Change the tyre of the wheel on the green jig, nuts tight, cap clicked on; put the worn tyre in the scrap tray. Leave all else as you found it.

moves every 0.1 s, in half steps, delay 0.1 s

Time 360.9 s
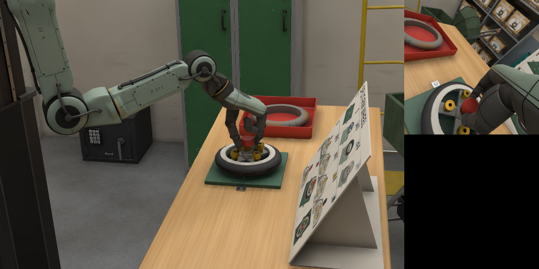C524 R523675639501600501598499522016t518531648i521579649m508553577r487550569e414633602

Rt504532489i505470489r500501499
Rt501510498i501491498r500500501
Rt500499500i500501500
hold
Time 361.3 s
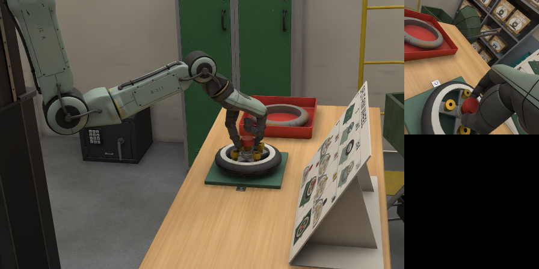C524 R523677639500600500598500522015t519532648i521578649m508553576r487551568e414633602

Rt499497500i500503500
Rt500497500i500503500
Rt499494500i499505500
Rt499488501i499511501m500499505r500499503
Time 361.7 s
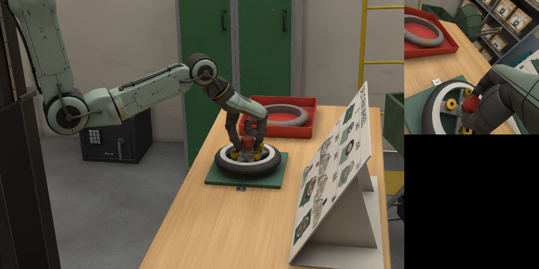C524 R523677639499600500598501522015t519532647i521579649m508553576r487550569e414633602

Rt500487501i499513501m500500507r500499506
Rt500486502i499515502m500500507r500498507
Rt499485502i499516501m500500505r500499507
Rt498483502i499517501m500501504
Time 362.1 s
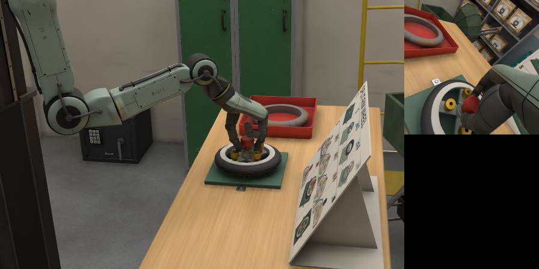C524 R523677639499600500598500522018t521531647i520582649m508553582r487549575e414633602

Rt498482502i499517501m500500503r500500503
Rt497480502i499518501m500500503
R497504504500498500500t496479502i499518501
R495494503t496478502i499519501m500500502
R495486503t495478501i499519501m500500502
